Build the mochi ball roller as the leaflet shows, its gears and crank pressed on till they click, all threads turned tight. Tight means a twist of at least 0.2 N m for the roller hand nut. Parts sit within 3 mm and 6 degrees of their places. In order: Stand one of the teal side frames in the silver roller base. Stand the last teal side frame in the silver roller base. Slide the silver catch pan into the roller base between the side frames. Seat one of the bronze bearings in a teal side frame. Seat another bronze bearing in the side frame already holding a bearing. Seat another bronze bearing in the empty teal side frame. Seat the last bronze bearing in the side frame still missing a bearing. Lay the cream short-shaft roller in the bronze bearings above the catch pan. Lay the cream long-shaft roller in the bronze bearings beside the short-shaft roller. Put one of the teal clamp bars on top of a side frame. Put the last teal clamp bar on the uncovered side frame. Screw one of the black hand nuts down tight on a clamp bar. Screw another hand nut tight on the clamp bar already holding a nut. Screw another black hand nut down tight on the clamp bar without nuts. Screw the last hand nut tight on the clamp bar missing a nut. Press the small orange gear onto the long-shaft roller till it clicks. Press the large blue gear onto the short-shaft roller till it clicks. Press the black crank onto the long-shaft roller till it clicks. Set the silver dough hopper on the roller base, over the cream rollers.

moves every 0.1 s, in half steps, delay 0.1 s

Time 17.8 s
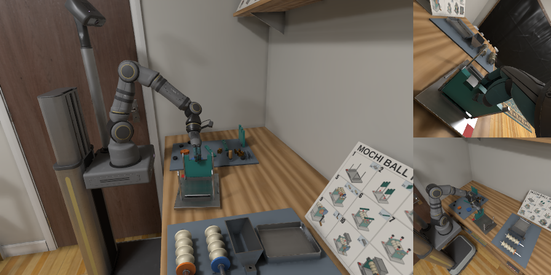C521 R485612480501600491500491400007t513529604i519549605m506549605e418523515

hold
hold
hold
R500500500
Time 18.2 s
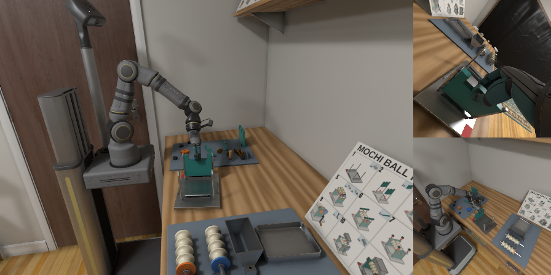C521 R485611480501600491500491400007t513529604i519549605m505549605e418523515

R500504500504502502500
R502508499
R502510499
R500510500
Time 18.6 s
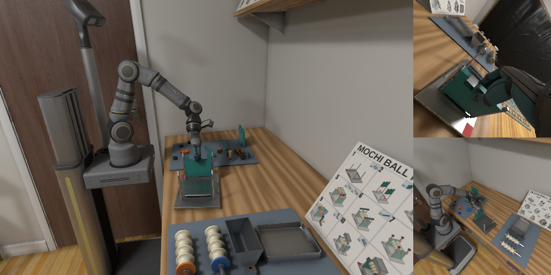C521 R485613480500600492499492400007t513529604i519549605m506549605e419523515

R500510500
R500510500
R500510500
R500510500
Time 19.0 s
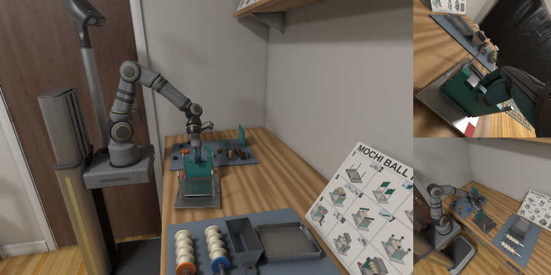C521 R485615480500600492499492400007t513529604i519549605m506549605e420524516

R501510497
R501508497
hold
R500502500
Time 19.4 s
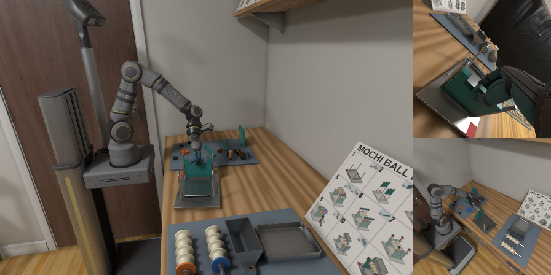C521 R485617480500600492499492400007t513529604i519549605m505549605e421524516

hold
hold
R502498499
hold
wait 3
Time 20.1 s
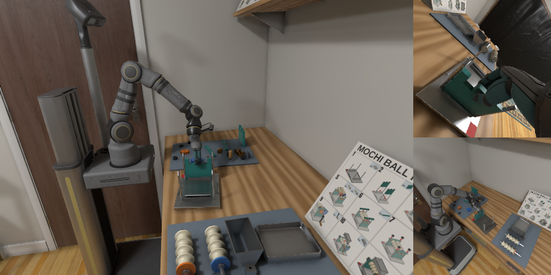C521 R485617480500600492499492400008t513528605i520549606m506549605e421524516

hold
R500500500t501510497i500495499m500496498
Rt500502500i500499500m500499500
Rt500499500i500501500m500501500
Rt500499500i499501500m500502500
Rt500498500i499502500m500502500
Rt500498500i500503500m500503500
Rt500496500i500505500m500505500
hold
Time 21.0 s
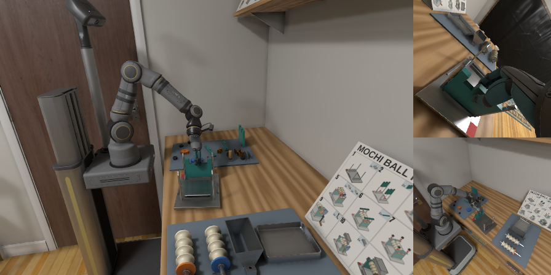C521 R485617480500600492499492400015t513525605i519553606m506553605e421524516

hold
Ri501501500
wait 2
R501482497t500497500i500504500m500503500
R503460501501498502500t500495500i500505500m500505500
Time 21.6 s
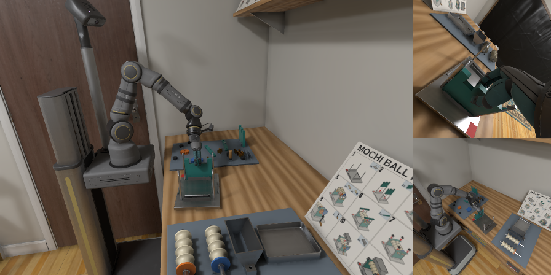C521 R485617480500600492499492400020t513523605i520556606m506556605e421524516

R511438515501486502500
R521430536501472502500
R538432566498460501500
R553442592498452501500
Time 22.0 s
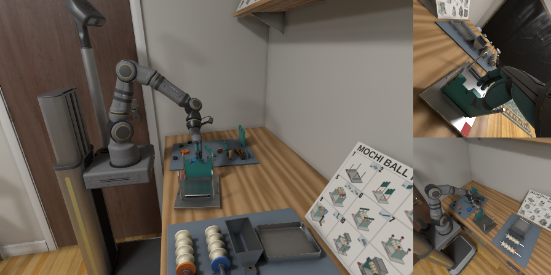C521 R488606484500600493510493401030t513518605i520560606m506560605e414522513

R565454608499448503500
R568464618499448503500
R570474621498450501500
R571482623498452501500
